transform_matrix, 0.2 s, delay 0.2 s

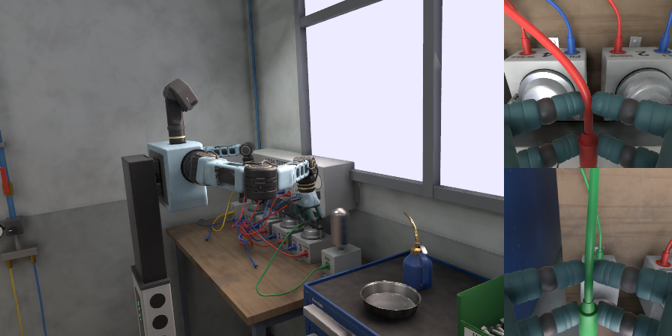R 406 -337 220, 4 0 -100, -2 100 0, 1, tips 19 -8 107, 19 9 107, -19 12 106, -19 -12 106. L 497 301 218, 7 0 -100, 2 100 0, 1, tips 19 8 107, 19 -9 107, -19 -11 107, -19 12 107. Base. Camera -325 -1436 674, 42 89 -17, 90 -44 -7
right matrix: -0.999 -0.022 0.044 0.406 -0.022 1.000 -0.001 -0.337 -0.043 -0.002 -0.999 0.220; gripper: 0.001; thumb: 0.019 -0.008 0.107; index: 0.019 0.009 0.107; middle: -0.019 0.012 0.106; ring: -0.019 -0.012 0.106
left matrix: -0.997 0.022 0.072 0.497 0.021 1.000 -0.005 0.301 -0.072 -0.003 -0.997 0.218; gripper: 0.001; thumb: 0.019 0.008 0.107; index: 0.019 -0.009 0.107; middle: -0.019 -0.011 0.107; ring: -0.019 0.012 0.107
base: 0.000 0.000 0.000

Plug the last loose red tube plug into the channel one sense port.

right matrix: -0.999 -0.022 0.043 0.406 -0.022 1.000 0.000 -0.337 -0.043 -0.001 -0.999 0.220; gripper: 0.000; thumb: 0.019 0.008 0.092; index: 0.019 -0.014 0.082; middle: -0.019 -0.010 0.084; ring: -0.019 0.010 0.084
left matrix: -0.996 0.021 0.082 0.500 0.021 1.000 -0.003 0.301 -0.082 -0.002 -0.997 0.219; gripper: 0.000; thumb: 0.019 -0.009 0.091; index: 0.019 0.015 0.081; middle: -0.019 0.011 0.083; ring: -0.019 -0.011 0.083
